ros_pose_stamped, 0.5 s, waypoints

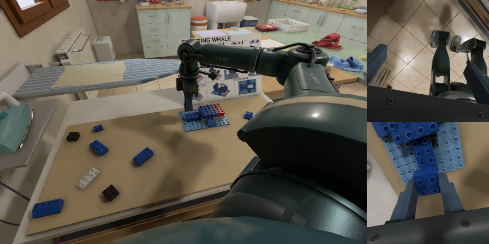R 447 -445 916, 1 0 -100, -81 59 -1, 30. L 301 282 1125, 0 0 -100, 0 -100 0, 110. Base. Head -45 43. Camera 88 -59 1308, 52 -52 -68, -71 -71 0
right_pose: {position: {x: 0.4472, y: -0.4451, z: 0.9160}, orientation: {x: -0.452, y: 0.892, z: -0.002, w: 0.004}}
right_gripper: {position: 0.0305}
left_pose: {position: {x: 0.3005, y: 0.2818, z: 1.1253}, orientation: {x: 1.000, y: 0.000, z: 0.000, w: 0.000}}
left_gripper: {position: 0.1100}
base: {forward: 0.0000, left: 0.0000, turn_left: 0.000}
head: {pan: -0.787, tilt: 0.743}

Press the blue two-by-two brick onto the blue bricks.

right_pose: {position: {x: 0.4436, y: -0.4488, z: 0.9095}, orientation: {x: -0.485, y: 0.875, z: -0.002, w: 0.004}}
right_gripper: {position: 0.0195}
left_pose: {position: {x: 0.3006, y: 0.2819, z: 1.1253}, orientation: {x: 1.000, y: 0.000, z: 0.000, w: 0.000}}
base: {forward: 0.0001, left: 0.0000, turn_left: 0.000}
